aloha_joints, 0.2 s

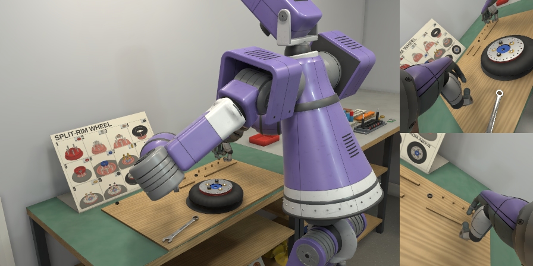R joints 41 37 -41 88 25 -59 41, 527 -218 48, -2 5 -100, 100 -6 -2, 12, tips 18 28 106, 18 66 108, 6 43 74, -10 40 66. L joints 25 66 -40 129 39 -52 27, 357 196 122, 0 0 -100, -86 51 0, 9, tips 17 -30 106, 18 -64 108, 6 -43 74, -10 -40 66. Torso joints 516. Base. Camera -591 967 709, 69 -65 -31, -70 -71 -5
[0.429, 1.150, -0.691, 2.252, 0.684, -0.905, 0.468, 0.09, 0.017, -0.030, 0.106, 0.018, -0.064, 0.108, 0.006, -0.043, 0.074, -0.010, -0.040, 0.066, 0.718, 0.643, -0.722, 1.535, 0.439, -1.021, 0.712, 0.12, 0.018, 0.028, 0.106, 0.018, 0.066, 0.108, 0.006, 0.043, 0.074, -0.010, 0.040, 0.066, 0.516, 0.000, 0.000, 0.000]

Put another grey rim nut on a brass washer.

[0.429, 1.149, -0.691, 2.251, 0.685, -0.905, 0.467, 0.09, 0.017, -0.030, 0.106, 0.018, -0.064, 0.108, 0.006, -0.044, 0.074, -0.010, -0.040, 0.066, 0.784, 0.609, -0.705, 1.338, 0.439, -0.956, 0.671, 0.12, 0.018, 0.028, 0.107, 0.018, 0.066, 0.108, 0.006, 0.044, 0.074, -0.010, 0.040, 0.065, 0.516, 0.000, 0.000, 0.000]
